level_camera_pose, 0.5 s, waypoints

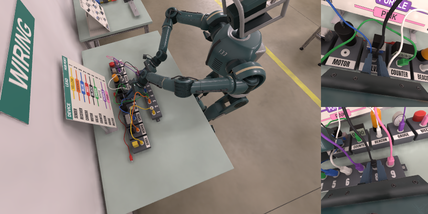R -182 883 738, -74 61 -27, -35 0 94, 15. L -258 884 567, -69 69 -24, -34 0 94, 15. Base. Camera 1740, -4 88 47, 100 5 0
R454721434426561473465500594015 L435721392431569476466500594015 B500500500

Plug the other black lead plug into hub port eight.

R455724435428564473465500594000 L435724392433570476466500594000
